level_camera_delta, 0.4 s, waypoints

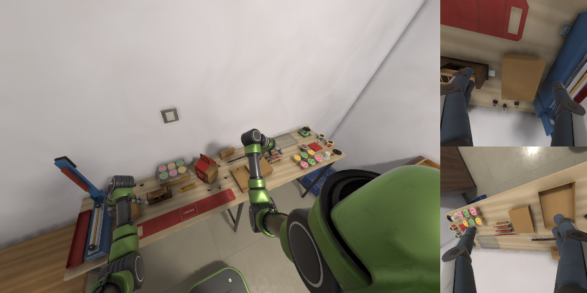R 287 648 567, 33 94 13, -93 34 -16, 126, tips 0 -75 146, 12 74 147, -12 74 147. L -514 804 338, -6 99 9, -87 -1 -49, 126, tips 0 75 145, 12 -74 147, -12 -74 147. Base. Camera 1762, 0 70 71, 100 0 0

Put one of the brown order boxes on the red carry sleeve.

R537650589502474535500t500500500 L471522515499500498500 B500500500
